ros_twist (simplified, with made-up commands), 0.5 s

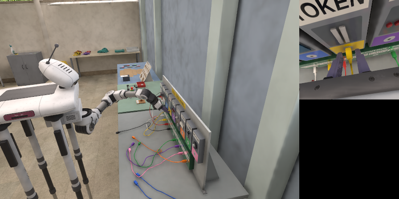R 846 -18 214, 70 -10 -70, -15 -99 0, 30. Base. Camera 375 -1157 879, 26 87 -42, 95 -30 -4

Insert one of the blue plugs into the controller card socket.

twist: {linear: {x: -0.127, y: -0.075, z: 0.038}, angular: {x: 0.14, y: 0.41, z: -0.67}}
gripper: {position: 0.038}
cmd_vel: {linear: {x: 0.000, y: 0.000}, angular: {z: 0.000}}
